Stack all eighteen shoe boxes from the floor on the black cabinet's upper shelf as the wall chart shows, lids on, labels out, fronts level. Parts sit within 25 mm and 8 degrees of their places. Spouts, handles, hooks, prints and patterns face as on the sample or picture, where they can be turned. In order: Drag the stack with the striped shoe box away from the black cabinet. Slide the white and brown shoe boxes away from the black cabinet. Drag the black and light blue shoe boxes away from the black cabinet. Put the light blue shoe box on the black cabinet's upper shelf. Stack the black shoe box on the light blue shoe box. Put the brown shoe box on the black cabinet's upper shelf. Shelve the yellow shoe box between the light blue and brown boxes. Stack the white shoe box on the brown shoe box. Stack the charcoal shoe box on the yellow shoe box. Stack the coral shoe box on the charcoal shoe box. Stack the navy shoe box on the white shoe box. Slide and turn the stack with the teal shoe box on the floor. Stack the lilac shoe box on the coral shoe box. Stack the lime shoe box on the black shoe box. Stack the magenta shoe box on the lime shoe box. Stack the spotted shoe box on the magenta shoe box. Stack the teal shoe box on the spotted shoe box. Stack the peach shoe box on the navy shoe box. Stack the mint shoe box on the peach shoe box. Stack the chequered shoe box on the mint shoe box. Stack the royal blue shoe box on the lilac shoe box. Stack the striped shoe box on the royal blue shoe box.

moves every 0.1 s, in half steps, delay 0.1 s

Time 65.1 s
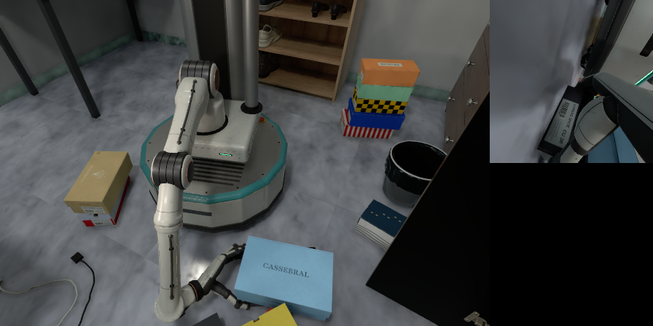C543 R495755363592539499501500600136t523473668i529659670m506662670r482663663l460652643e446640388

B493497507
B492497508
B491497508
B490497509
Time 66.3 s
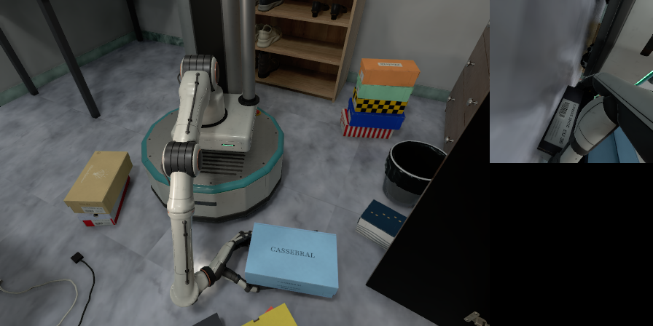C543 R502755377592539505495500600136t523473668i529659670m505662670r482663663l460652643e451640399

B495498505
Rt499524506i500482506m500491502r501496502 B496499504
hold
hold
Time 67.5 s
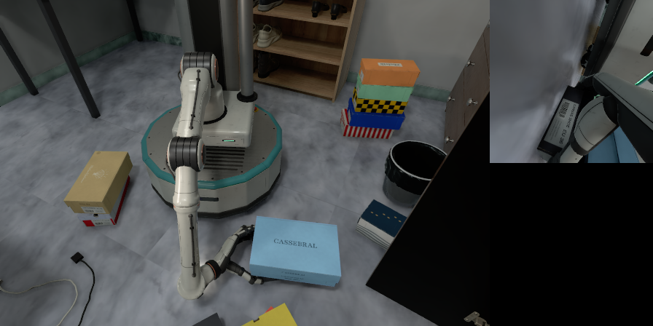C543 R505755384592539508491500600136t523473668i529659670m505662670r482662664l460652643e453640404

B491497509
B491497509
Rt498523506i500481506r501494503 B490496509
B490496509
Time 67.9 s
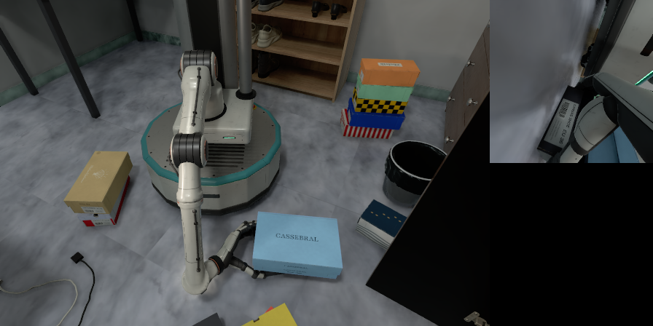C543 R507755389591539510489500599136t523473668i529659670m505662670r482662664l460652643e455640408

B491497509
B491497509
Rm501492501r501493503 B492497509
B492497507
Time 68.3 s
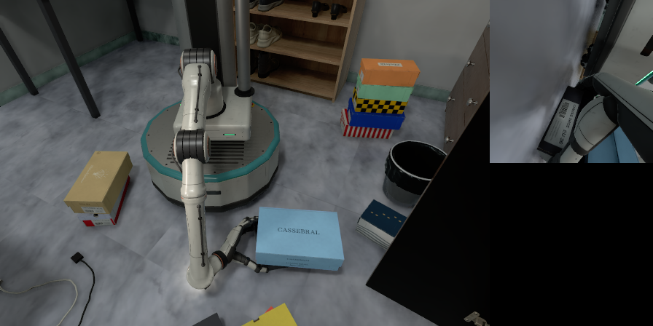C543 R509755395591539513486500599136t523473668i529659670m505661670r482662665l460652643e456640412

B494498506
B495498505
B496498504
B497499503
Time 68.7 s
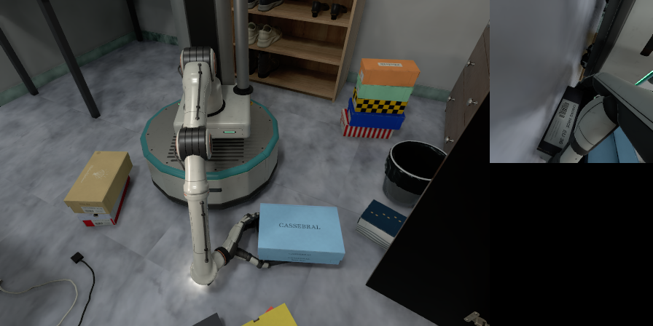C543 R510755399591539515484500599136t523472668i529658670m506661670r482661665l460652643e457640415

hold
hold
B498499501
B497499503
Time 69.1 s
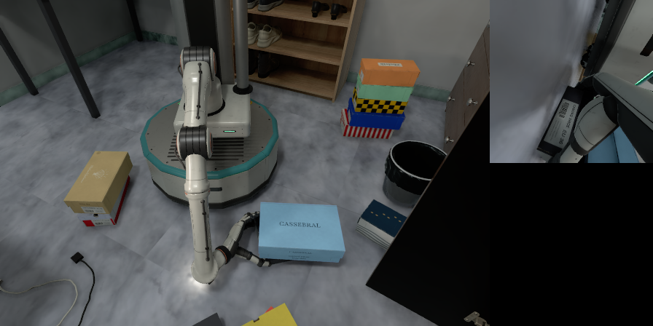C543 R511755400591539515483500599136t523472668i529658670m506661670r482661665l460652643e457640416

B495499504
B495498505
Ri501482506m500493501r500492503 B493497506
B492497508
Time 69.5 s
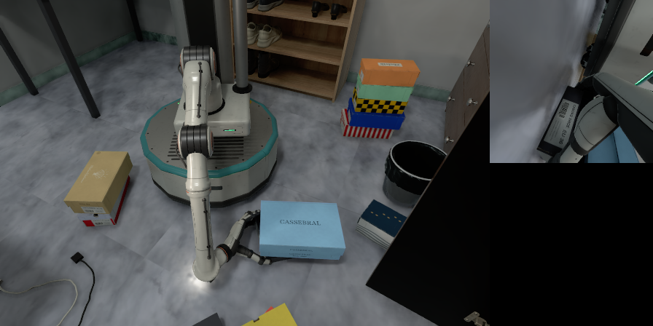C543 R511755402591539516482500598136t523472668i529658670m506661670r482661665l460652643e458640418

B492497508
B491497509
B491497509
B490497509
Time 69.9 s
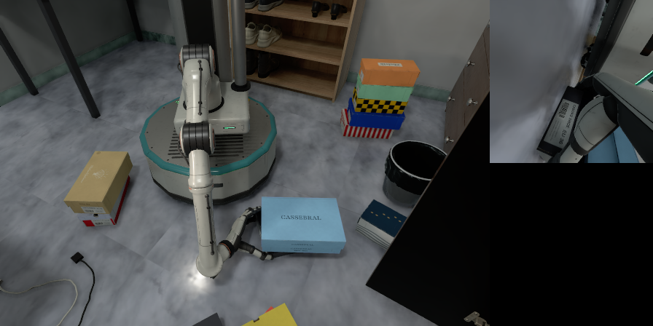C543 R513755407590539518480500598136t523472668i529658671m506661670r482661665l460652643e459640422

B490496509
B490496509
B491497509
B492497508
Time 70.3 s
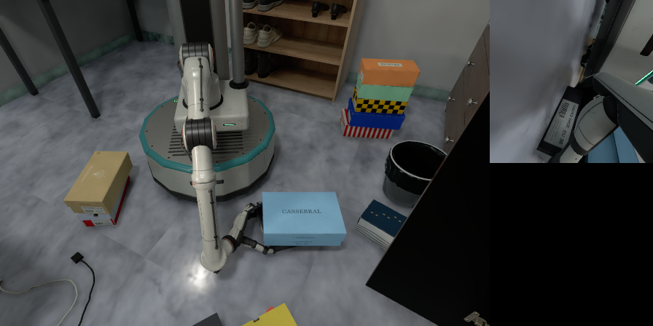C543 R514755414590539521477500597136t523472668i529658671m506661670r482661665l460652643e460640426

B493497508
B493497507
B494498505
B496499504
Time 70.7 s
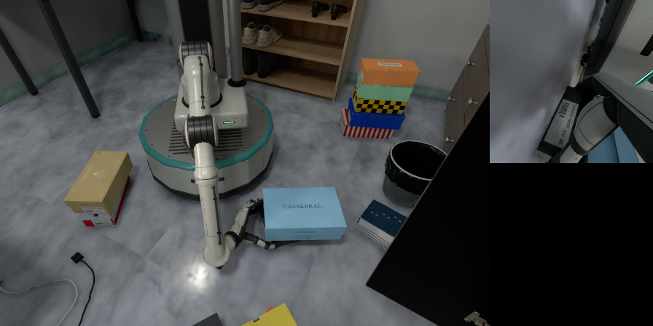C543 R516755418589539523475500597136t523472668i529658671m506661670r482661665l460652643e461640430

B498499503
Rt497524506i500481506m499494501r501492503 B499499502
B499500501
B498500501
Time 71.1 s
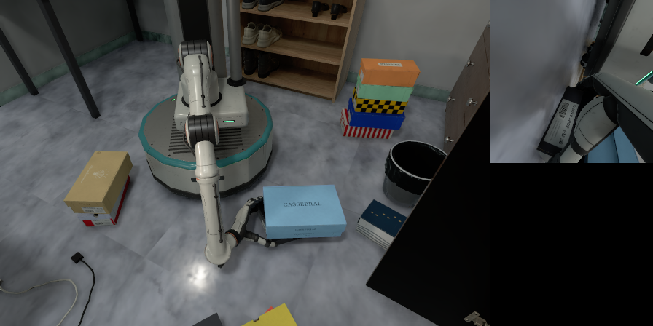C543 R516755420589539524474500597136t523472668i529658671m506661670r482661665l460652643e461640431

B497499502
B496498504
B495498505
B494498506
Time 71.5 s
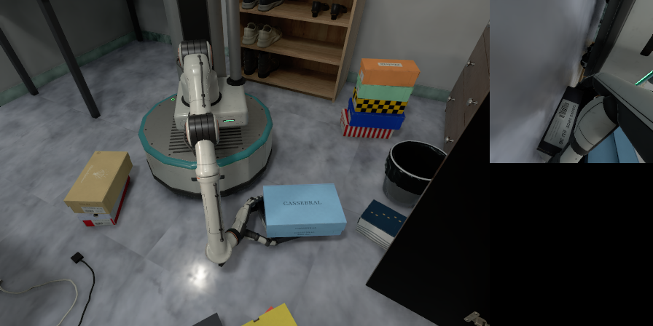C543 R516755422589539524473500596136t523472668i529658671m505661670r482661665l460652643e462640432

B492498507
B491497508
B491497508
B491496509
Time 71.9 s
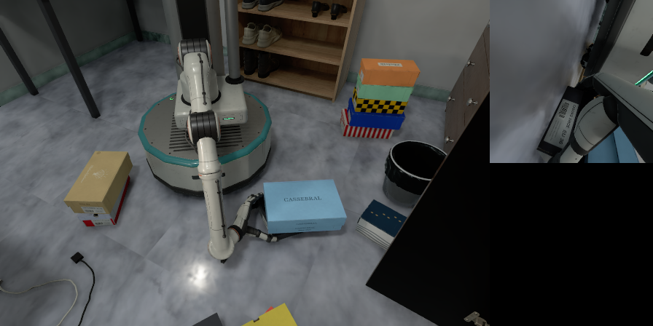C543 R517755426588539526471500596136t523472668i529658671m505661670r482661665l460652643e462640436

B491496510
B490496510
B490497509
B491497509
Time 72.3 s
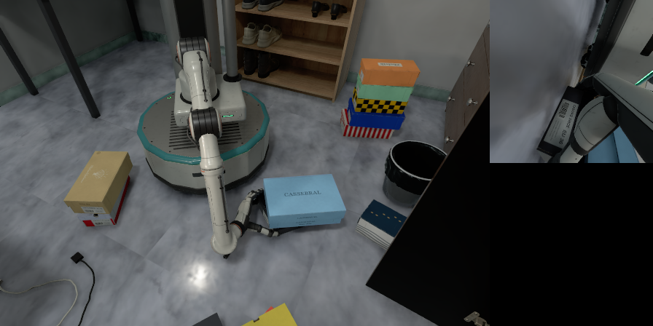C543 R518755432587539529469500595136t523472668i529658671m505661670r482661665l460652643e463640440

B492497508
B492497507
B493497507
B494498506
